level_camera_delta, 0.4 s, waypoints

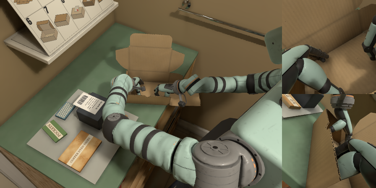R 114 853 677, -19 98 10, -86 -21 46, 5, tips 12 31 104, 18 48 105, 3 49 105. L 26 859 722, 37 93 1, -7 4 -100, 81, tips 13 11 103, 18 -89 104, 4 -90 105. Base. Camera 1695, 2 77 63, 100 -3 0

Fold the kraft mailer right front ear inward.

R544500517507510511500t501500501i500500500m501500500 L499509498495500500500t500500500i500500500m495503502 B500500500
